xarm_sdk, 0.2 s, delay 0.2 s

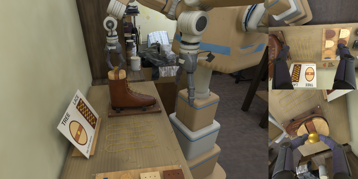R 456 -210 301, -1 0 -100, 69 -72 0, 23, tips 0 -19 145, 0 20 146. L 332 210 335, 0 -1 -100, 35 94 -1, 126, tips 0 75 146, 0 -74 147. Base. Camera 689 585 642, -34 -79 -51, -91 42 -5
right.set_servo_cartesian([456.4, -210.4, 301.5, -179.9, 0.3, 44.0])
right.set_gripper_position(156)
right.move_thumb(0.0, -19.5, 145.5)
right.move_index(0.0, 20.2, 146.2)
left.set_servo_cartesian([332.3, 210.0, 335.0, -179.7, 0.1, 159.7])
left.set_gripper_position(850)
left.move_thumb(0.0, 74.6, 146.0)
left.move_index(0.0, -74.0, 146.6)
base.move(0.0, 0.0, 0.0)

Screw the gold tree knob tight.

right.set_servo_cartesian([456.1, -210.3, 302.2, -179.9, 0.4, 11.1])
right.set_gripper_position(55)
right.move_thumb(0.0, 10.9, 129.4)
right.move_index(0.0, -22.7, 120.0)
left.set_servo_cartesian([332.1, 210.2, 335.1, -179.7, 0.1, 159.7])
base.move(0.1, 0.0, 0.0)
